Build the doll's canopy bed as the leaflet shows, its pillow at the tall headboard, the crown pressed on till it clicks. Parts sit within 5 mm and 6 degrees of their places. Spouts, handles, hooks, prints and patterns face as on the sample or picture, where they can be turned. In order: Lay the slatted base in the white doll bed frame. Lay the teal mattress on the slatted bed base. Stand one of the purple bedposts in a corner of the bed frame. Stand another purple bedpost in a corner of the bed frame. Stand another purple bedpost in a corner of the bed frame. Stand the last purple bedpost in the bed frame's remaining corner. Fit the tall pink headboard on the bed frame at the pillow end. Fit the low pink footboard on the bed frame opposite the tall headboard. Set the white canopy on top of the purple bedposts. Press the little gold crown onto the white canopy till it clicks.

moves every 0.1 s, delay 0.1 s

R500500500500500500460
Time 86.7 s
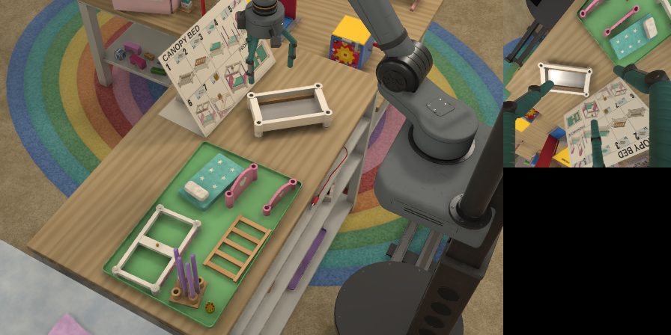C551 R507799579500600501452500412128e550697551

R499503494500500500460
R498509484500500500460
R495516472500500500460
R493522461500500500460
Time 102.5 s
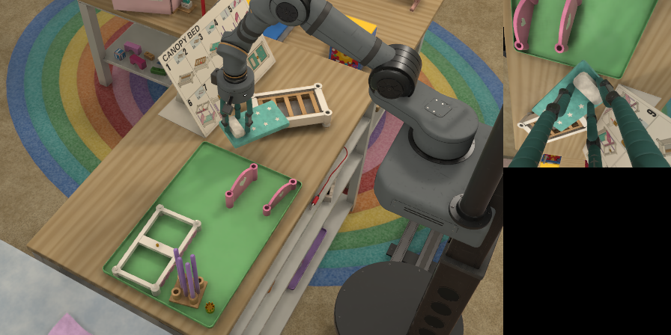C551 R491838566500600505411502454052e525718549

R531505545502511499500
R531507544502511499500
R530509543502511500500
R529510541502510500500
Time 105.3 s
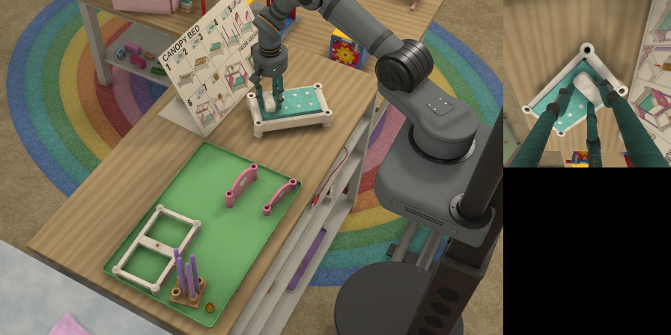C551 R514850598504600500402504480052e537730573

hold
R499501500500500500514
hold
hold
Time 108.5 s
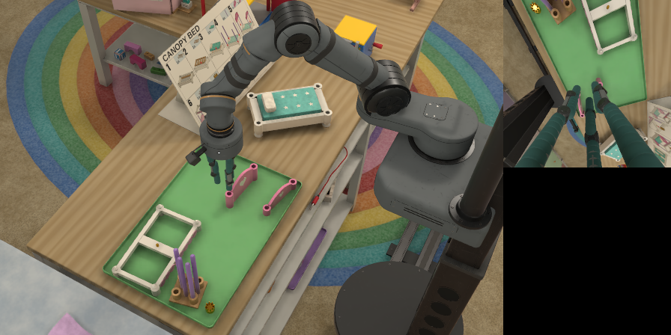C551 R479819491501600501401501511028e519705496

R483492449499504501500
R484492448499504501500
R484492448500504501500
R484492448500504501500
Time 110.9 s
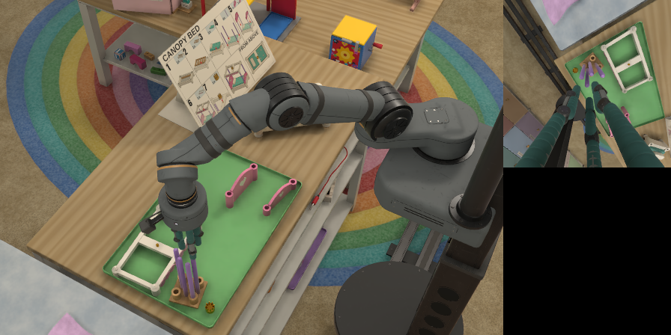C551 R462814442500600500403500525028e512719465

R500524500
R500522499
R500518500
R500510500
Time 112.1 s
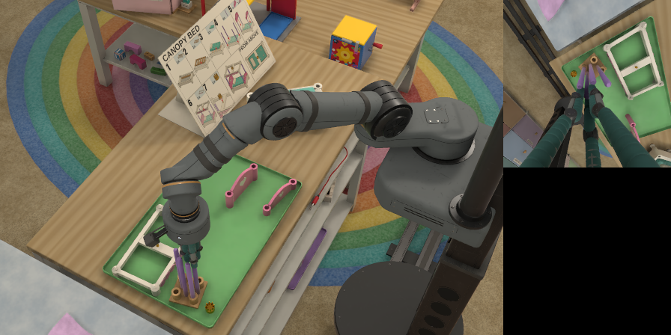C551 R462826442499600499403500524011e510724464

hold
hold
hold
hold
R500489500
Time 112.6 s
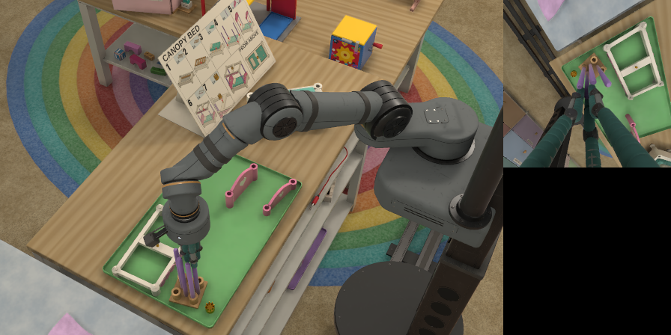C551 R462826442499600499403500524010e510724464

R500478501
R502471504
R505470509500499500500
R511474523500497500500
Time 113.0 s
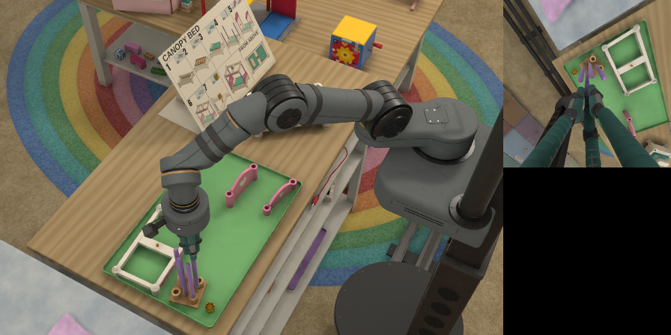C551 R463815444499600499403499524010e513717467

R517481537501496499500
R522488546500495499500
R524492549500495499500
R524495548500495499500
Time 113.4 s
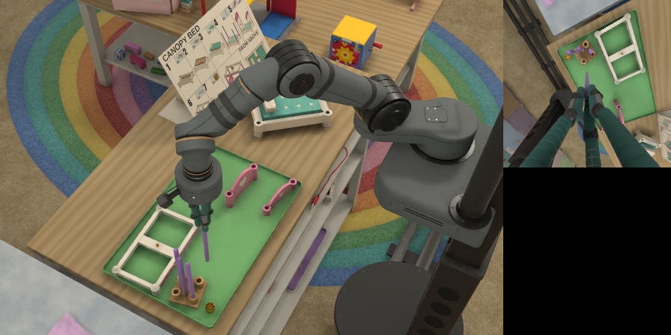C551 R472809462498600499401499517010e520704480

R524497547501495499500
R523498548501495499500
R523498549500494499500
R524498549500494499500
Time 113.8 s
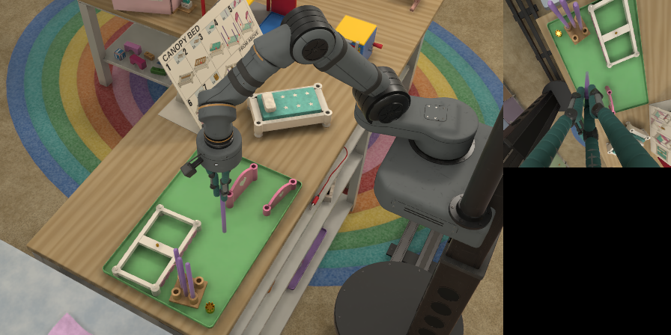C551 R482808483499600499400499509010e528697494

R524498548500495499500
R523498547501495499500
R523498548501495499500
R523498549501495500500
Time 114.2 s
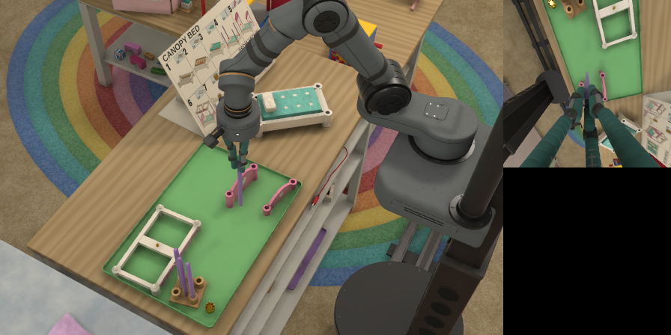C551 R493807504499600500400499501010e535692508

R523497549500495500500
R524497548500495499500
R524498548500495499500
R523498548501495500500
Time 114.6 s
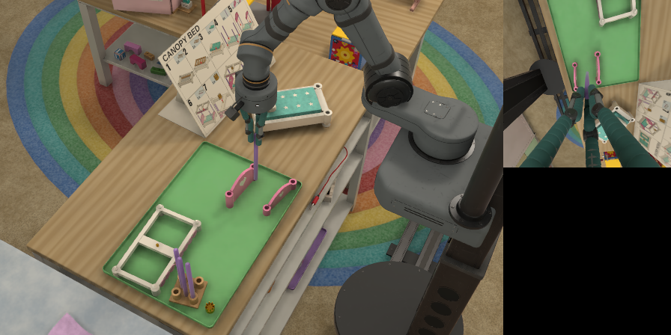C551 R505806527499600499400499492010e544689521

R523498549501495500500e521498531
R524498549500495499500
R524498549500494499500
R522498548500495500500
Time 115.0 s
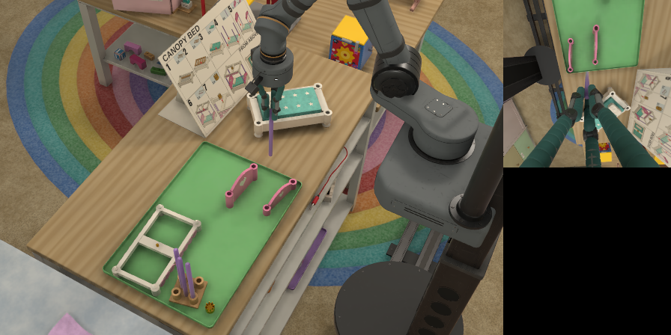C551 R514805546500600499401499485010e553689534

R522498547501495500500
R524498548501495500500
R524498548500494500500
R523498549500494500500
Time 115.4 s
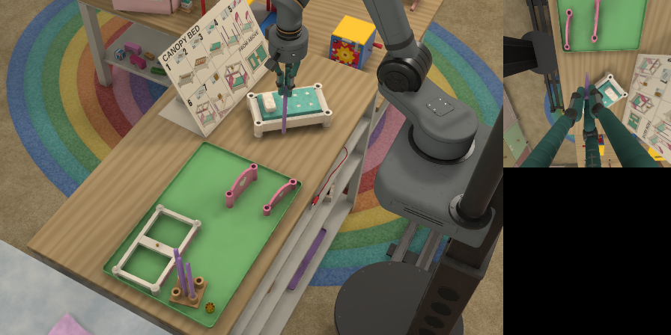C551 R524804567499600499403499477010e560689545

R523498548501495500500
R523498548501495500500
R523498548501495500500
R523498549501495500500
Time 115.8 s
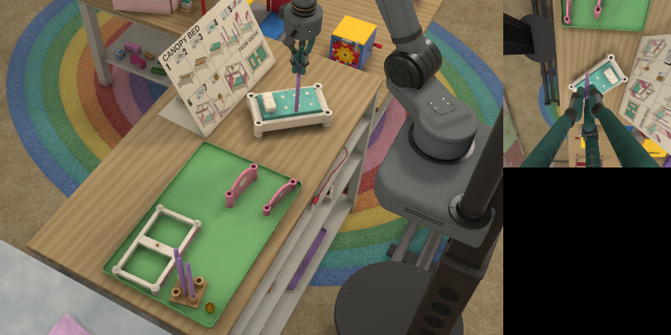C551 R535803587499600499405499469010e567692556

R523499549501495500500
R523500548500494500500
R523503548500494500500
R522509546501495500500
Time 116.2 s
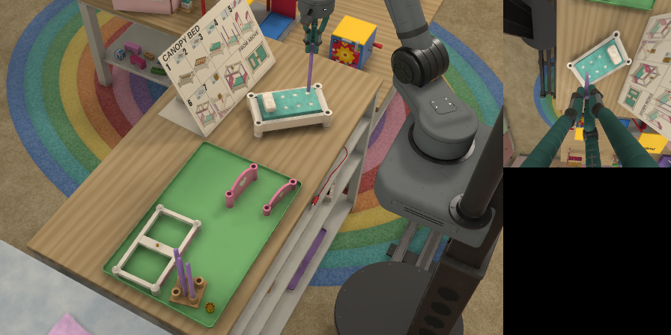C551 R545803608500600499408499461010e573697569

R520515542501495500500
R513519528501496500500
R506519514
R501512504502499500500
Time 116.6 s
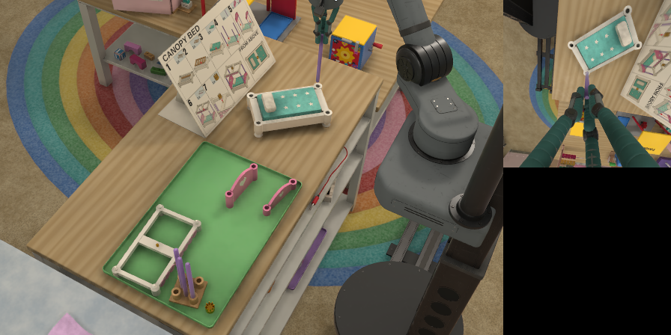C551 R551811621500600499410500457010e575704579

hold
hold
hold
R501505499
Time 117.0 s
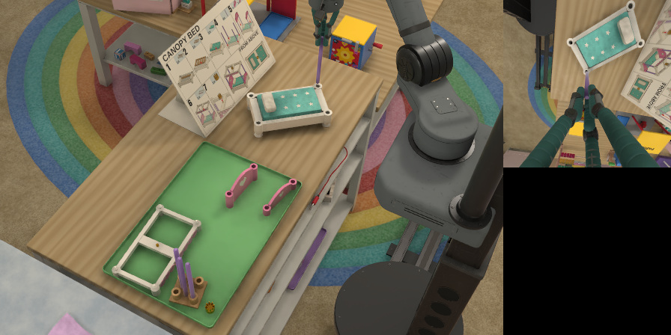C551 R551812621500600500410500456010e574704579

R502509498
R502511499
R501512500
R500515500
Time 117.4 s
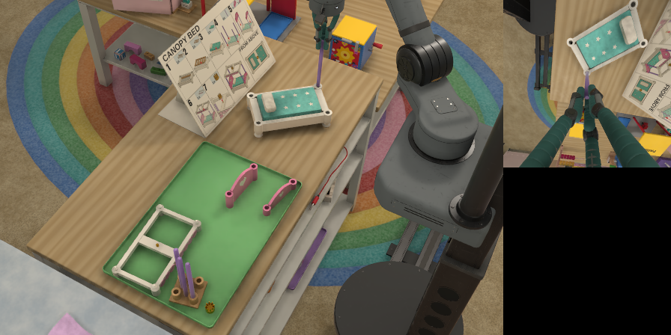C551 R552816621500600500410500456010e574706580

R500518500
R500521499
R500520500500500500500
R500513500
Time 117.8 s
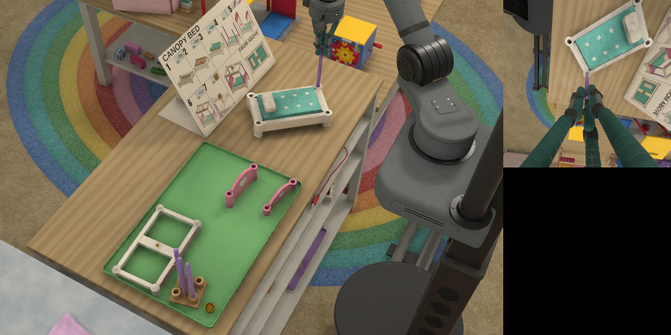C551 R552822621500600501410500456011e573709582

hold
hold
R500503500
R500500500499500500517
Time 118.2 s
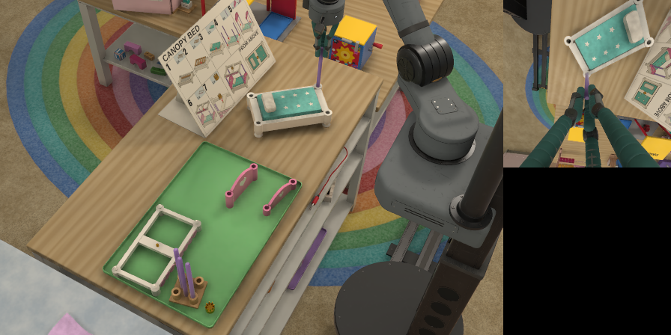C551 R552822621500600501410500456010e573709582

hold
hold
hold
R500499500
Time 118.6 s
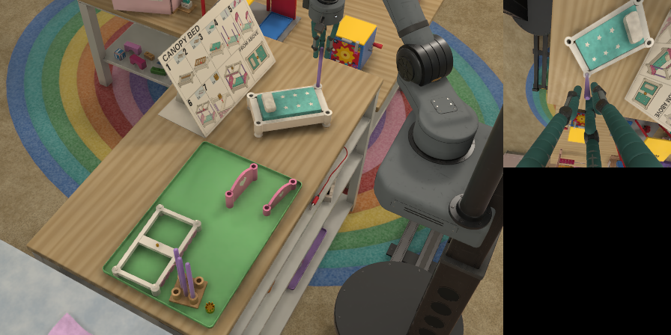C551 R552822621499600500410500456028e573709582

hold
R500498500
R500489500
R500478499
R498471496
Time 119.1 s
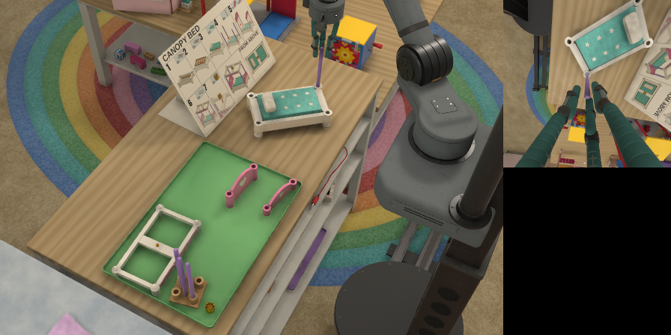C551 R552817621499600500410500456028e574706580

R495470490500499500500
R486476476500498500500
R478484462500498500500
R473492453500497499500
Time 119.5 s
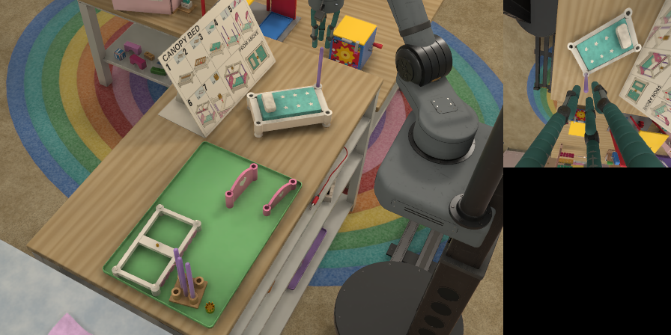C551 R548807614499600501411499455028e573698571

R472496451499497499500e487489473
R473499451499497499500
R475501452499498500500
R473502451499498500500
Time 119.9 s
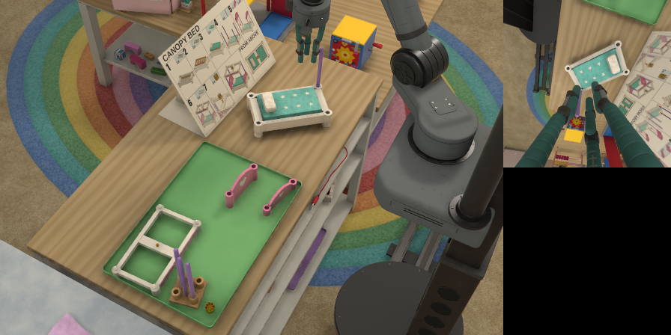C551 R536806593500600501413500451028e566693559

R472502450499497500500
R472502451499497500500
R473502452499497500500
R473502452499497500500
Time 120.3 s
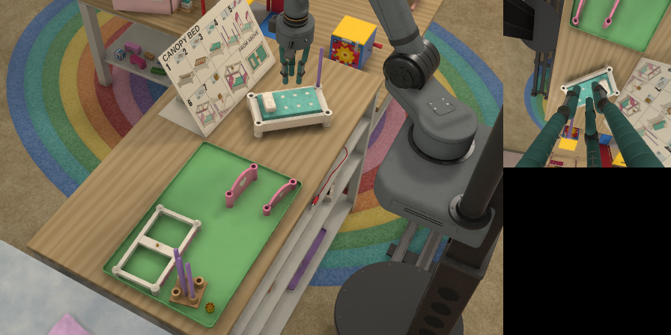C551 R524807572500600501415500447028e558692547

R473502451500497500500
R473502451500498500500
R473501451499498500500
R473501451499497500500
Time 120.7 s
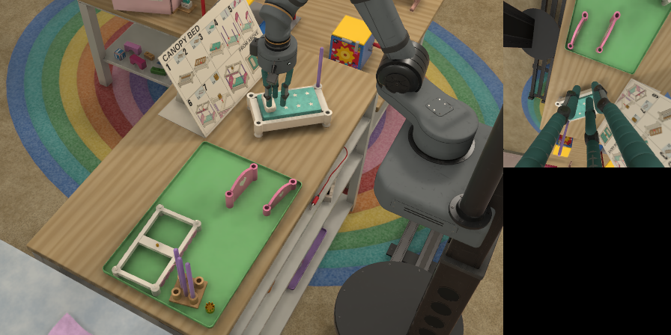C551 R512808551500600501417500444028e549691535

R473502452500497500500
R473502452500497500500
R473502452499497500500
R473502452499497501500
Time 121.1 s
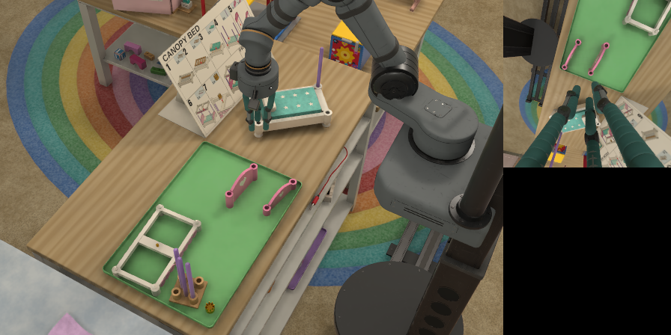C551 R500808530500600501420501441028e539693523

R472502451499497501500
R472502451500497500500
R473502451500497500500
R473502451500497501500
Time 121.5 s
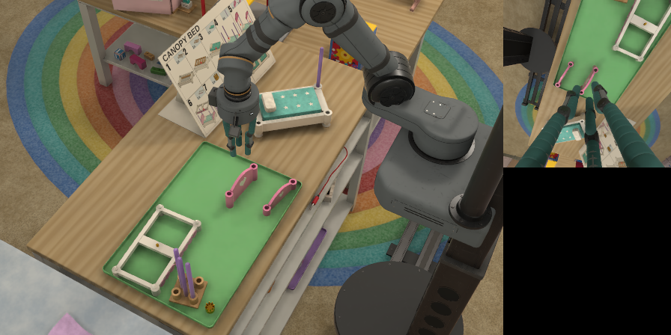C551 R487809508501600500422501437028e530697509

R473501452499497501500
R473501452
R472502452499498501500
R472503451500497501500
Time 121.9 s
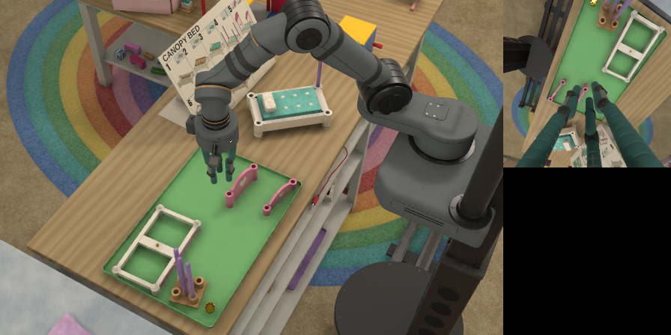C551 R476810488500600500424500435028e521703496

R472502451500497500500
R472502451500497500500
R472502451499497501500
R473502452499497501500
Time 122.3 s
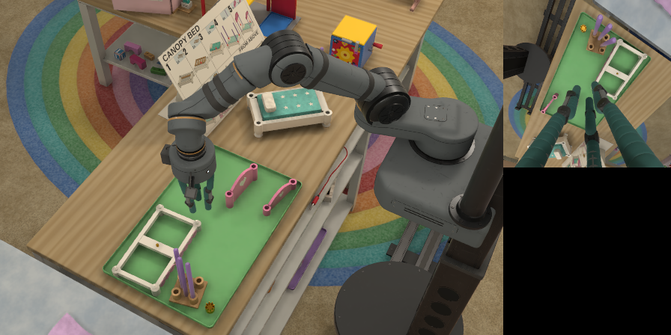C551 R463811466501600500427501431028e513714480

R474501455500497501500
R478501463
R484501473500498502500
R491500487
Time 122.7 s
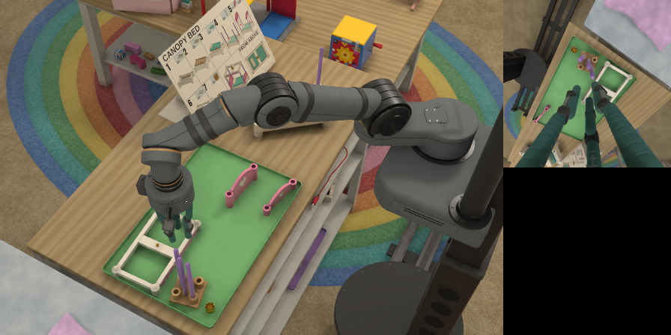C551 R453811449501600500430501429028e507727468

hold
hold
R500500500499500500500
hold
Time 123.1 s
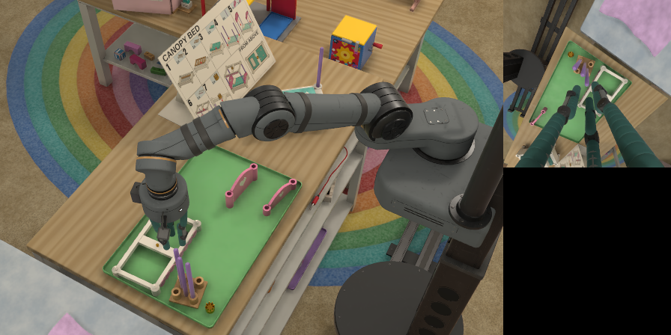C551 R452811447500600500430500428028e507728467

hold
R499510501
R500520501
R500525500500501500500
